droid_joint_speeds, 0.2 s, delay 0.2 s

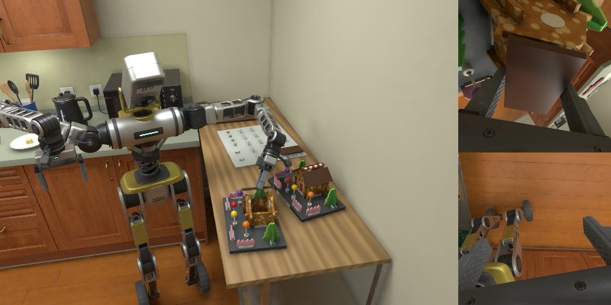R joints 8 121 17 123 -51 93 -144, 288 -319 302, 0 0 -100, 0 -100 0, 110. L joints 100 95 -107 109 -56 52 61, 409 346 139, 40 -60 -69, 73 -25 64, 65. Torso joints 471. Base. Camera 1316 -168 914, -79 34 -51, 41 91 -3

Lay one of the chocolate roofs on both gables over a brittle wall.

[0.00, 0.00, 0.00, 0.00, 0.00, 0.00, 0.00, 0.00, -0.07, -0.06, -0.06, -0.06, 0.04, -0.10, -0.09, 0.45, 0.000, 0.000, 0.000, 0.00]
